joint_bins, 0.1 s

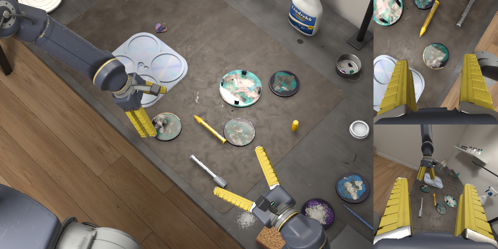R joints -10 28 42 116 -97 99 -107, 403 -400 275, 56 82 -7, 79 -51 34, 110. L joints 100 -4 -146 86 -31 7 -50, 591 -122 82, 9 -50 -86, -99 -11 -4, 110. Camera -208 -490 1634, 45 16 -88, 29 -96 -2

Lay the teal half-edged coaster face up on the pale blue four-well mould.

128 128 128 128 128 128 128 255 124 121 128 118 110 139 150 255
